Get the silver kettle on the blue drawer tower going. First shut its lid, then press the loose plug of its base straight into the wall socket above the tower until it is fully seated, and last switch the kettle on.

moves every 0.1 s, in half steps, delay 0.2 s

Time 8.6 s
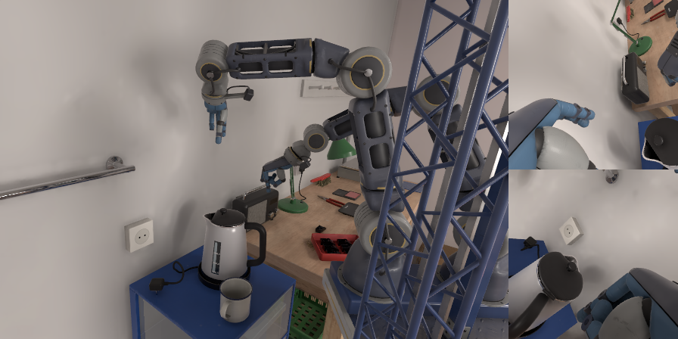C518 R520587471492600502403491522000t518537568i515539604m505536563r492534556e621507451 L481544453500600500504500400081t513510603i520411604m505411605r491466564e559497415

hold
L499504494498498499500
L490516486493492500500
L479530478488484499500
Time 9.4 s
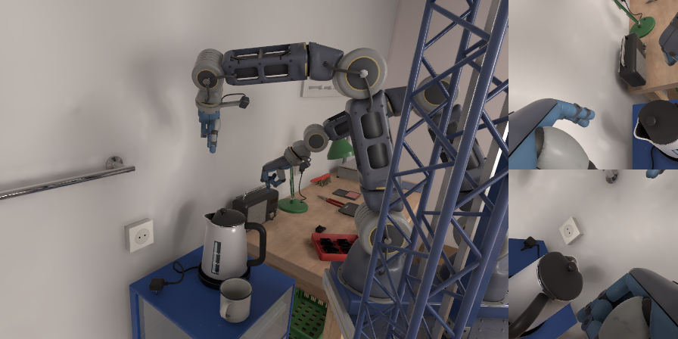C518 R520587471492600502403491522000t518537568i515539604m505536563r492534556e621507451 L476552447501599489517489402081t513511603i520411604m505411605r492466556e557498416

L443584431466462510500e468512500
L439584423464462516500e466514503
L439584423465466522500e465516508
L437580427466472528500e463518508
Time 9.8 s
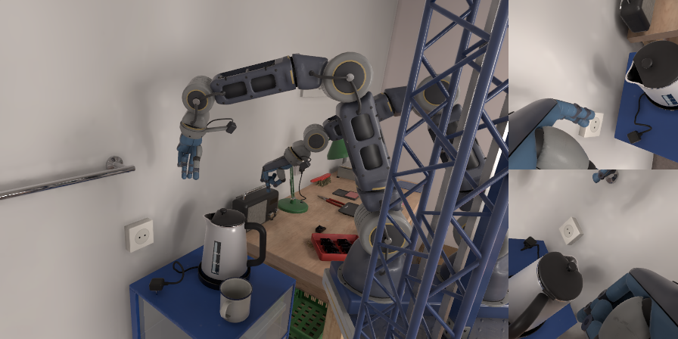C518 R520587471492600502403491522000t518537568i515539604m505536563r492534556e621507451 L462572431502593463548466419081t513511603i520411604m505411605r492466556e549501417

L436576434468480532500e462520510
L440572446476488534500e462522510
L445570464483496535500e462524510
L451568483492506533500e462526510
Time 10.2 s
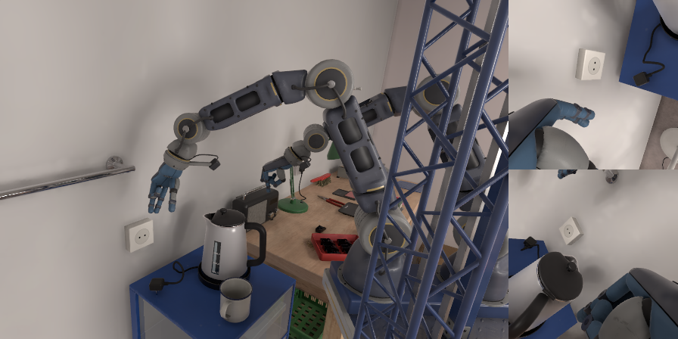C518 R520587471492600502403491522000t518537568i515539604m505536563r492534556e621507451 L447589417490581443568463436081t513511603i520411604m505411605r492466556e540505419

L462568503499514529500e463526511
L474568521506520523500e465526512
L488570535513524516500e466526510
L504570544519526508500e467526509
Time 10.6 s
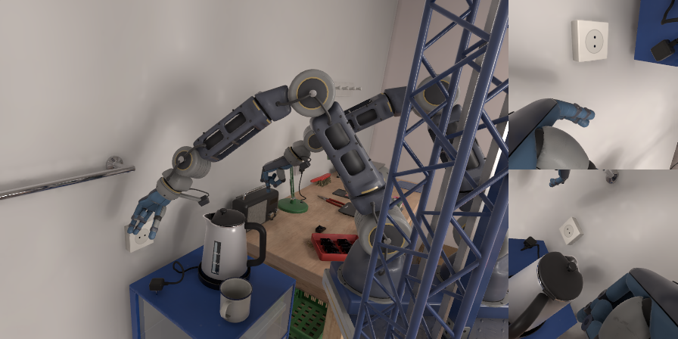C518 R520587471492600502403491522000t518537568i515539604m505536563r492534556e621507451 L438604417469576443569477431081t513511603i520411604m505411605r492466556e532511421

L519568550523528502500e470524508
L529564552524528497500e474522506
L536556550525524493500e477522506
L541548543522522489500e482518505
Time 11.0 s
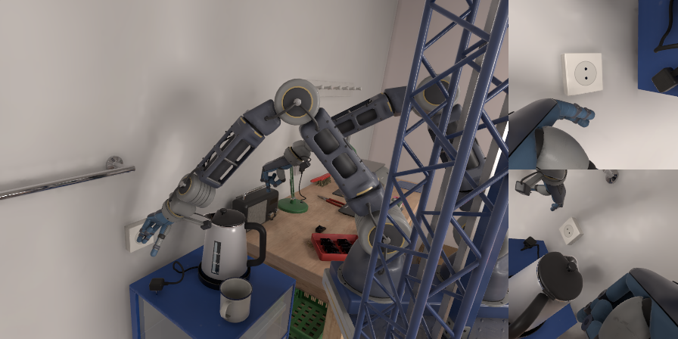C518 R520587471492600502403491522000t518537568i515539604m505536563r492534556e621507451 L439618427458582461556489418081t513511603i520411604m505411605r492466556e527515423

L541540536518518488500e485516504
L535528527514514490500e489512502
L527518517510508492500e492508501
L517510507506504495500e496504499
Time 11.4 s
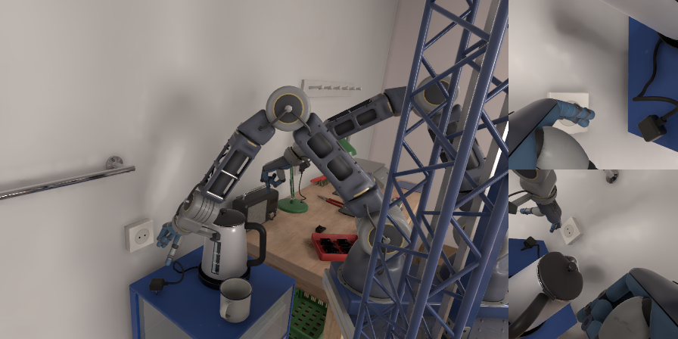C518 R520587471492600502403491522000t518537568i515539604m505536563r492534556e621507451 L448628437460589479542498409081t513511603i520411604m505411605r492466556e523519424

hold
hold
L501496498
hold
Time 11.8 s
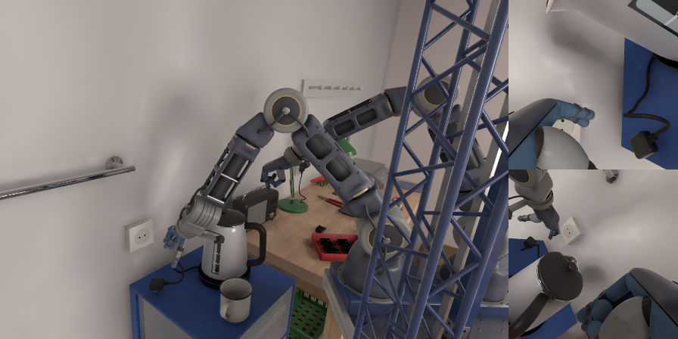C518 R520587471492600502403491522000t518537568i515539604m505536563r492534556e621507451 L451631439463591484539500408081t513511603i520411604m505411605r492466556e522520424

hold
L502496497
L502494497
hold
L502498497
hold
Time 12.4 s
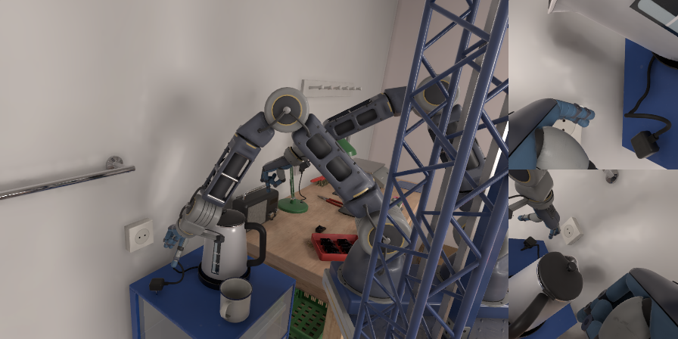C518 R520587471492600502403491522000t518537568i515539604m505536563r492534556e621507451 L451630439462591484539500408081t513511603i520411604m505411605r492466556e522520424

L502498497501502498500t500494501i500508501m500507500
L500498497502504497500t500488501i500514501m500512500
L495498497503506492500t500487501m500512500
L492498494503512485500t500495500i500504500m500505500
L489498492505518479500t500496500i500502500m500504500
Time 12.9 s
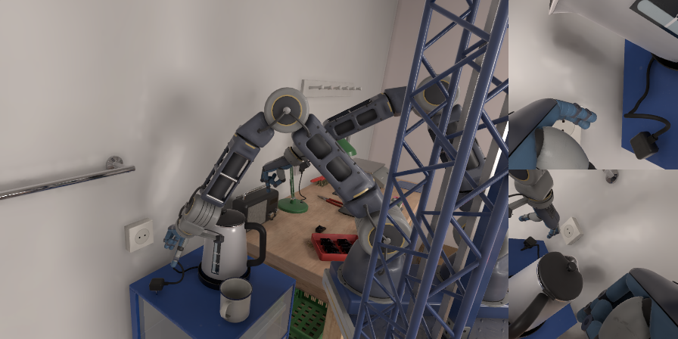C518 R520587471492600502403491522000t518537568i515539604m505536563r492534556e621507451 L451630439463592485538500407074t513505604i520419606m505417605r492466556e522520423

L486502493507520473500t500492500i500505500m500504500r500500499
L482506495506522470500t500499500i501500500m500501500r500501500
L478516497506522470500t500491500i500504500m500504500r500500499
L473526501506522470500t500502500i500499500m499500500r500500501
